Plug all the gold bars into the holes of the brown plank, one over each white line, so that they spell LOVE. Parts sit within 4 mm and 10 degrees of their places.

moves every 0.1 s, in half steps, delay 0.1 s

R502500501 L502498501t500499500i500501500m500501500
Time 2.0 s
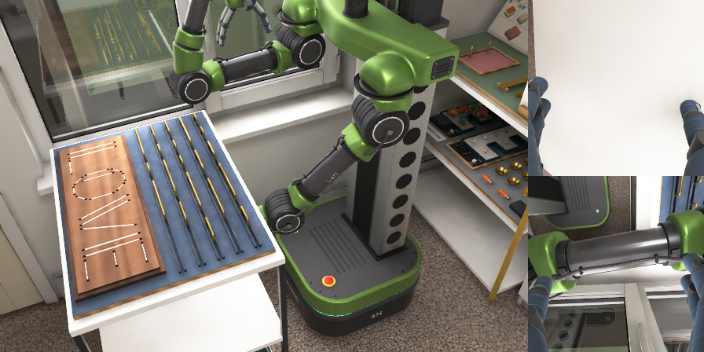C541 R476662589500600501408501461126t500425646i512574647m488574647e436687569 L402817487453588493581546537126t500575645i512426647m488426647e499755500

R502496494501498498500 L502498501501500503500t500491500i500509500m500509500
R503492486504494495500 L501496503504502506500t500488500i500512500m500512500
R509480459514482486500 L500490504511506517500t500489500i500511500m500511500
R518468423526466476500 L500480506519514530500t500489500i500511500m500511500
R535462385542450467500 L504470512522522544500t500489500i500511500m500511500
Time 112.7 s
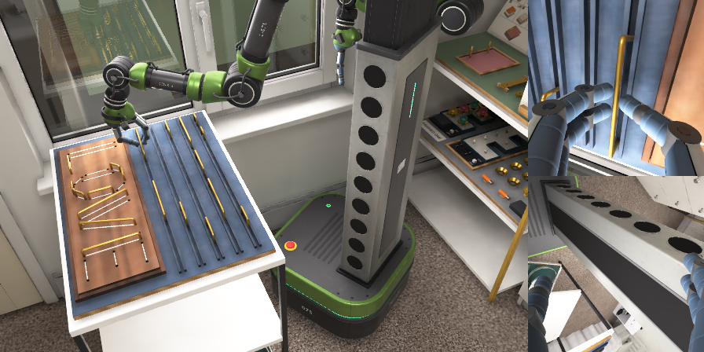C541 R565709608533571438572438467126t500425646i512574647m488574647e627652583 L391728555529595510411531467005t500511646i512489647m488489647e476675543

Lt500499500i500501500m500501500
L500498500t500496498i500504498m500504498
L500488500t500492495i500507496m500507496
L500472502t500489494i500508496m500509496
L498452502500496500500
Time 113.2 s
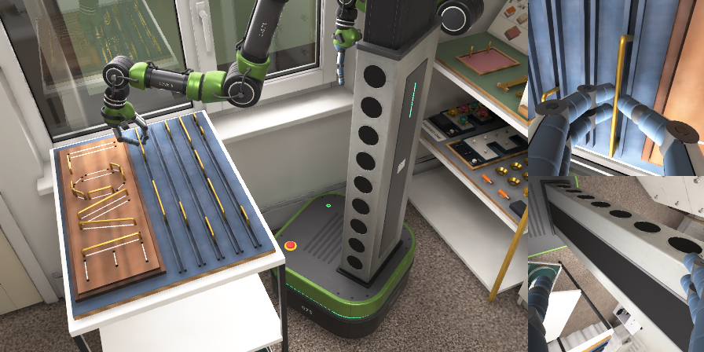C541 R565709608533571438572438467126t500425646i512574647m488574647e627652583 L391727555529595510411531467002t500510645i512491647m488491647e476675543

L492438501500488500500t500490496i500508497
L476438499500466500500
L458446499500442500500
L437464500500416500500
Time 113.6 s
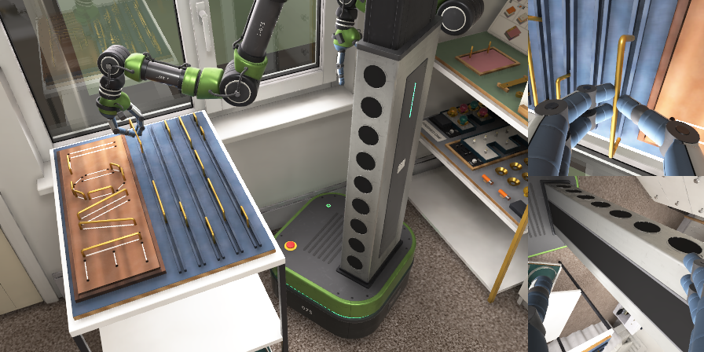C541 R565709608533571438572438467126t500425646i512574647m488574647e627652583 L389718556527595513414531458001t500509645i512491646m488491646e473674544

L423482502500396500500
L413492501500384500500
L409496501500378500500
L407496500500376500500
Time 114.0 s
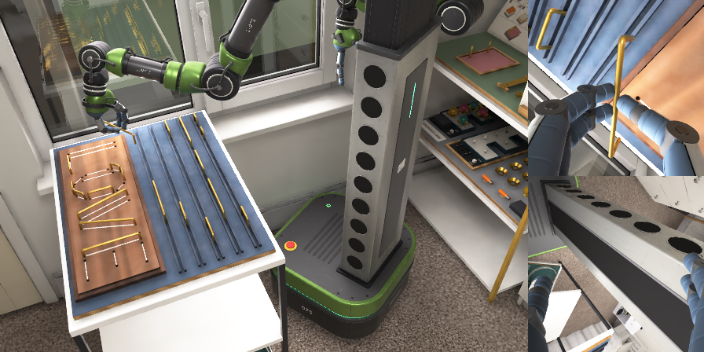C541 R565709608533571438572438467126t500425646i512574647m488574647e627652583 L376715556516595527450531419001t500509645i512491646m488491646e462670545

L409496501498378500500
L419496502498390500500
L431496501498406502500
L453498502498434502500
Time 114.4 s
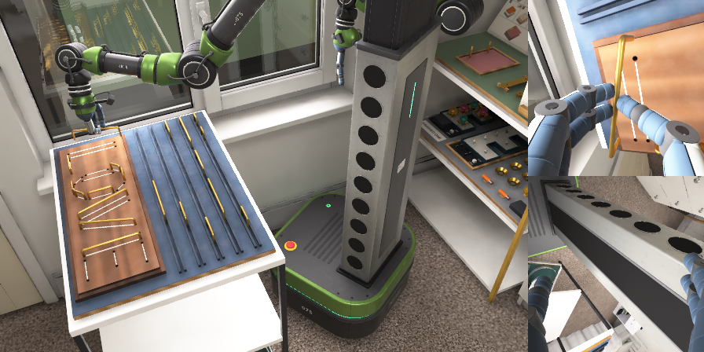C541 R565709608533571438572438467126t500425646i512574647m488574647e627652583 L361715557498595531510531406001t500509645i512491646m488491646e448660546

L472498500500458502500
hold
hold
hold
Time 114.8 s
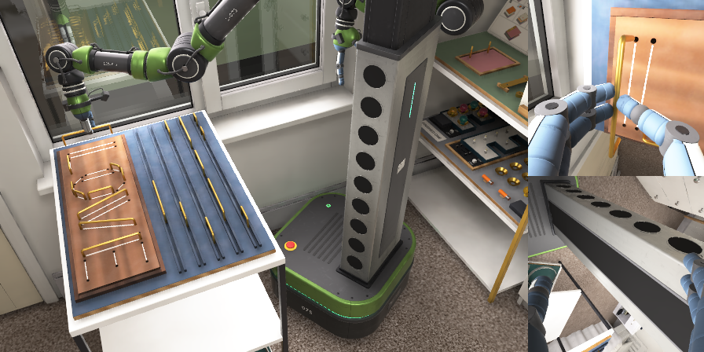C541 R565709608533571438572438467126t500425646i512574647m488574647e627652583 L356715557489595529533531411001t500509645i512491646m488491646e442655546

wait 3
L504496500
hold
L504496500
hold
hold
L502510500504500502500
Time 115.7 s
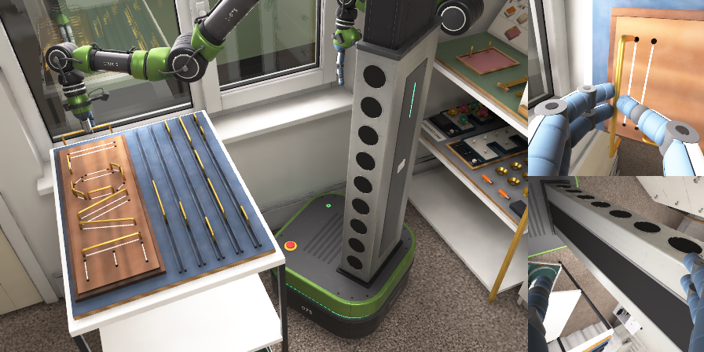C541 R565709608533571438572438467126t500425646i512574647m488574647e627652583 L356715557489595529533531411001t500509645i512491646m488491646e442655546

L502524498507500505500
L504536499507498505500
L502538498507500505500
L502532498
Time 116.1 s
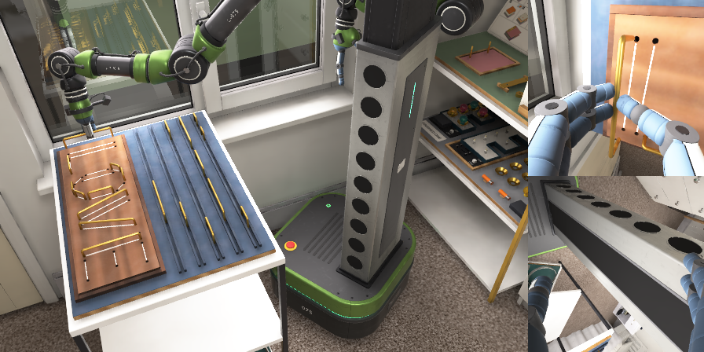C541 R565709608533571438572438467126t500425646i512574647m488574647e627652583 L356719557487594532533534412001t500509645i512491646m488491646e443656546

L502526500
L502520500
L504518500
hold
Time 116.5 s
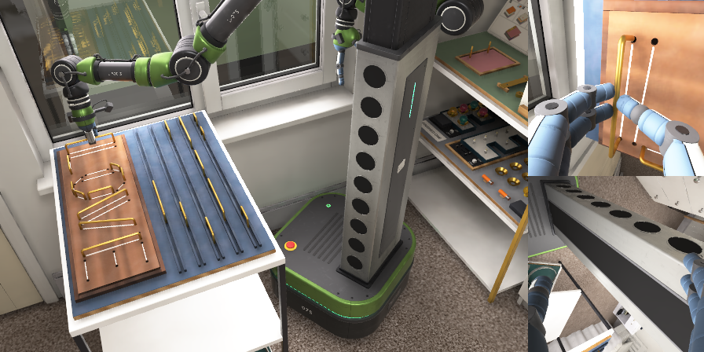C541 R565709608533571438572438467126t500425646i512574647m488574647e627652583 L356723557487593534532536412001t500509645i512491646m488491646e443657545

hold
hold
L502500500
hold
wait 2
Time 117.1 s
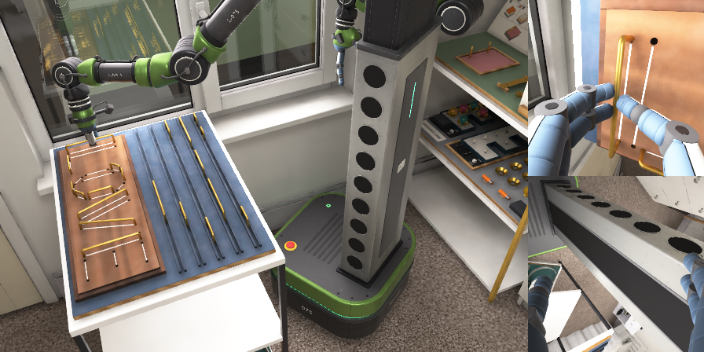C541 R565709608533571438572438467126t500425646i512574647m488574647e627652583 L356725557487593533532536412001t500509645i512491646m488491647e443657545

Lt500495498i500504498m500505498
L504496500t500499500i500501500m500501500
L504488499t500502500i500498500m500498500
L507480495t500503500i500497500m500497500
L507480495t500503500i500497500m500497500
Lm500497500
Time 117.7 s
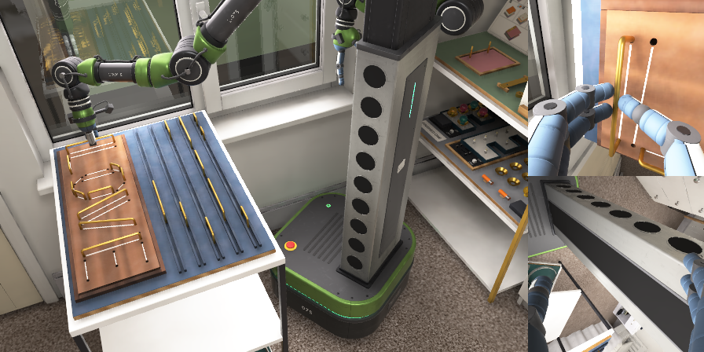C541 R565709608533571438571438467126t500425646i512574647m488574647e627652583 L356724557487593533532536412005t500511645i512489647m488489647e444657545

Lt500502500i500498500
Lt500502500
Lm500499500
hold
L500496502490500497500t500496500i500505500m500505500
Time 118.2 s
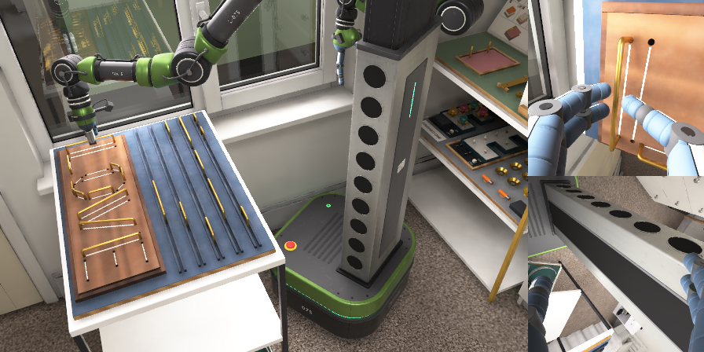C541 R565709608533571438572438467126t500425646i512574647m488574647e627652583 L356722556487593533532536412011t500515645i512486647m488486647e444658545

L497496506475498489500
L497496510469498486500t500496500m500506500
Lt500496500i500505500m500506500
L501502504t500496500i500505500m500505500
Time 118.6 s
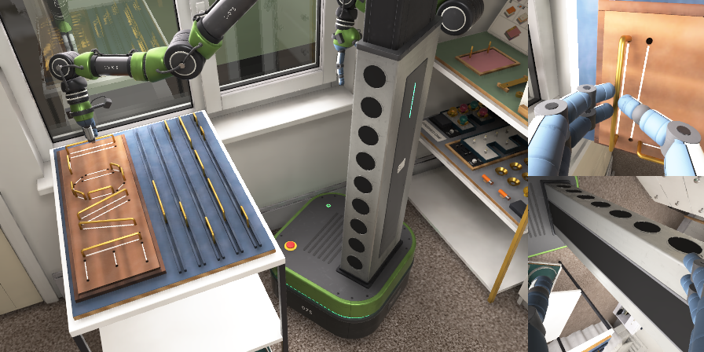C541 R565709608533571438572438467126t500425646i512574647m488574647e627652583 L356722557491597523534524409002t500511645i512491647m488491647e440654548

L502508500t500496500
L504520499498500500500t500497499i500502499m500503499
L506536499t500495498i500504498m500506498
L508542499t500495498i500504498
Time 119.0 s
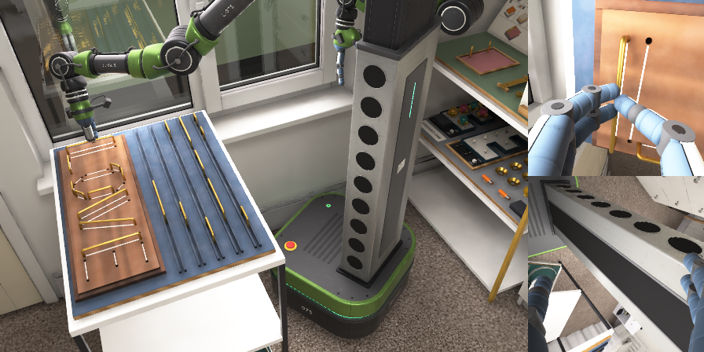C541 R565709608533571438572438467126t500425646i512574647m488574647e627652583 L356724557493598520535521409000t500507645i512495646m488495647e438652549

hold
hold
hold
hold
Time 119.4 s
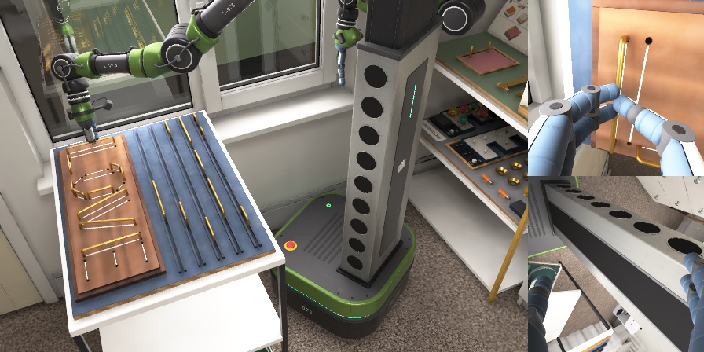C541 R566709608533571438572438467126t500425646i512574647m488574647e627652583 L356725557491598519534521408000t500506644i512495646m488495647e437651549

L508514499t500497499i500503499m500504498
L508498499t500499500i500501500m500502500
L508486501t500501500i500499500m500499500
L512476501500504498500t500502500i500498500m500498500
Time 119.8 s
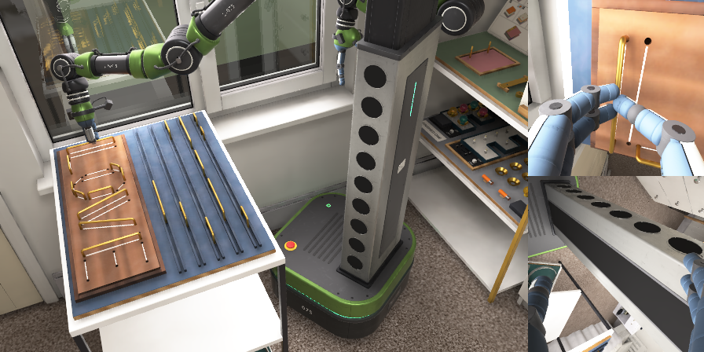C541 R565709608533571438572438467126t500425646i512574647m488574647e627652583 L356724557492598519534521408000t500506644i512495646m488495647e438652549

L527466509502514500500t500504500i500496500m500496500
L550460518502528500500t500508500i500493500m500491500
L590468535504552500500t500511501i500489501m500488500
L625482552504574500500t500510501i500490501
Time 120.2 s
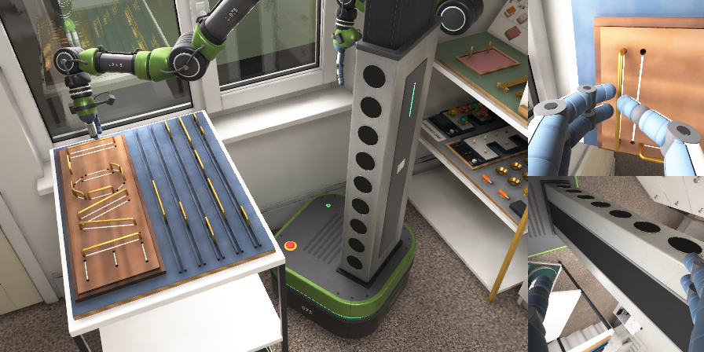C541 R565709608533571438572438467126t500425646i512574647m488574647e627652583 L360720558494598521526521406004t500511644i512490646m488489646e443656549

L655494566506594499500
L672498572506606499500
L680498575508612497500
L684500575508612497500t500501500
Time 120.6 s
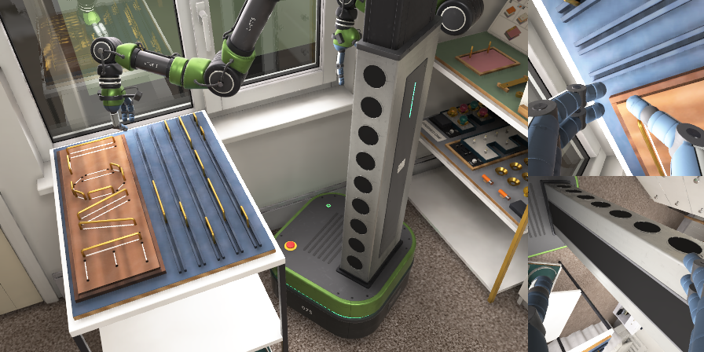C541 R565709608533571438572438467126t500425646i512574647m488574647e627652583 L384719569506597524477524406021t500519645i512482647m488481646e464670550

L682504575507612495500
L678510575507610495500
L661516566505600495500
L636520557505584495500
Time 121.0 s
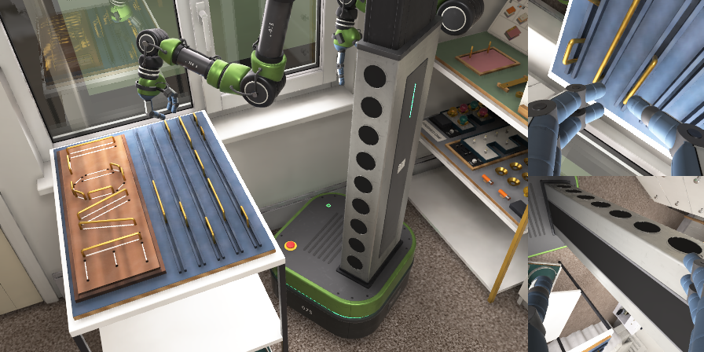C541 R565709608533571438572438467126t500425646i512574647m488574647e627652583 L414719581522596518427528438022t500520645i512481647m488481646e488678547

L596520540502560496500
L559518526502536496500
L529512512
L512508503502506498500
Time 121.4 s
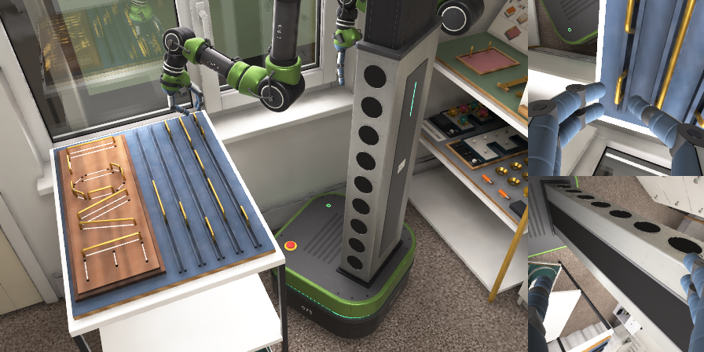C541 R565709608533571438572438467126t500425646i512574647m488574647e627652583 L430722587528595511411530465022t500520645i512481647m488481646e500680542

hold
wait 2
L500498500
hold
L500506500t500495500i500505500m500505500
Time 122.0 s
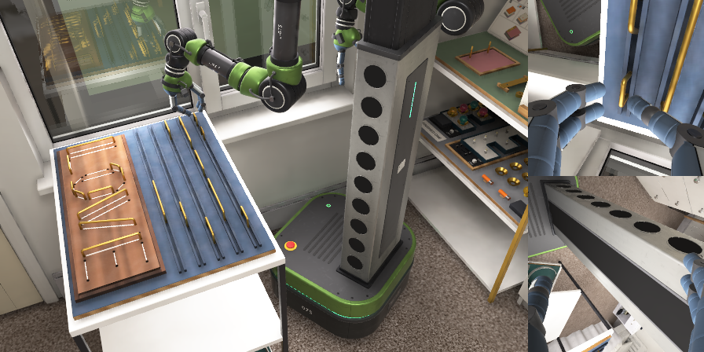C541 R565709608533571438572438467126t500425646i512574647m488574647e627652583 L430723588529595511411531467022t500520645i512481647m488481646e501680541

L500518500
L500526500t500495500i500505500
L500526500t500495500i500505500m500505500
L500518500t500495500i500505500m500505500
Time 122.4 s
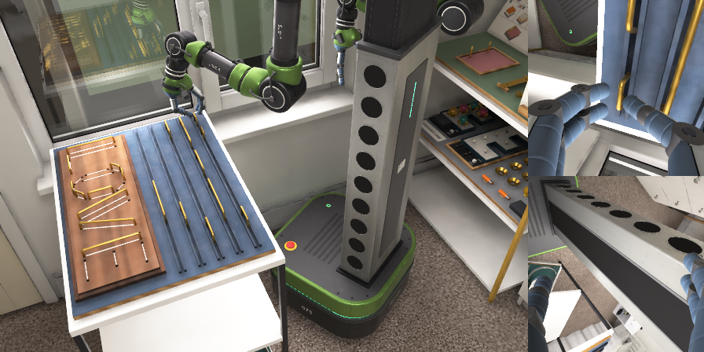C541 R565709608533571438572438467126t500425646i512574647m488574647e627652583 L430726588529595511411531467012t500515645i512486647m488486646e501680541

Lt500495500i500505500m500505500
Lt500495500i500506500m500505500
Lt500495500i500506500m500505500
Lt500498499i500502499m500501499
Lt500494497i500505497m500504498
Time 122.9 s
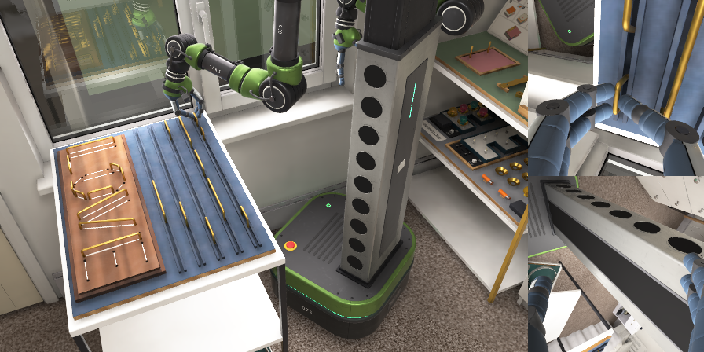C541 R565709608533571438572438467126t500425646i512574647m488574647e627652583 L430727588529595511411531467002t500510646i512491648m488491647e502680541

L502494500t500490495i500508496m500507497
L502480500t500489495i500508496m500508497
L500462500i500509496m500509496
L500444498
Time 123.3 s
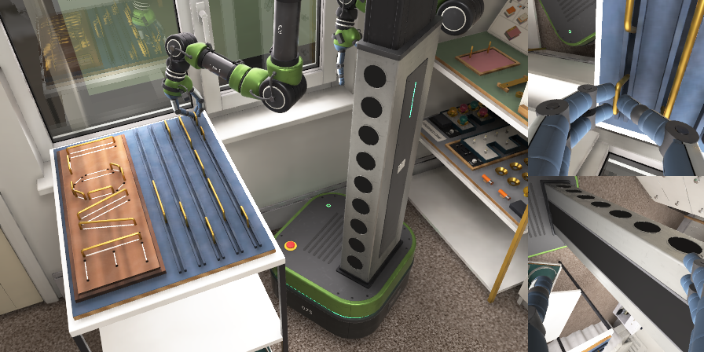C541 R565709608533571438572438467126t500425646i512574647m488574647e627652583 L430726588529595511411531467001t500509645i512491647m488491647e502680541

L491436491500492500500
L477440477500480500500
L451456456500456500500
L422474428500432500500
